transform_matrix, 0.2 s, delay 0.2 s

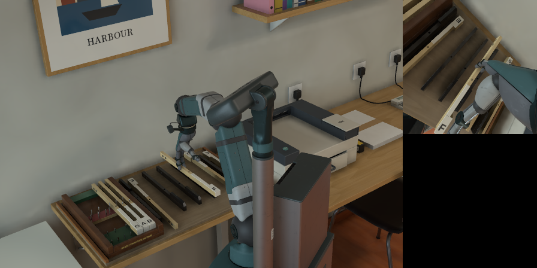R 436 -280 120, -52 29 -80, 70 -39 -60, 96, tips 15 -36 106, 23 130 107, 1 131 107. Base. Camera -566 1290 1233, 46 -76 -47, -87 -49 -5
matrix: 0.488 0.699 -0.522 0.436 0.873 -0.392 0.291 -0.280 -0.001 -0.598 -0.802 0.120; gripper: 0.096; thumb: 0.015 -0.036 0.106; index: 0.023 0.130 0.107; middle: 0.001 0.131 0.107
base: 0.000 0.000 0.000

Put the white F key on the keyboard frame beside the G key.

matrix: 0.488 0.699 -0.523 0.469 0.873 -0.391 0.293 -0.207 0.000 -0.600 -0.800 0.153; thumb: 0.015 -0.037 0.107; index: 0.014 0.128 0.107; middle: 0.010 0.130 0.109
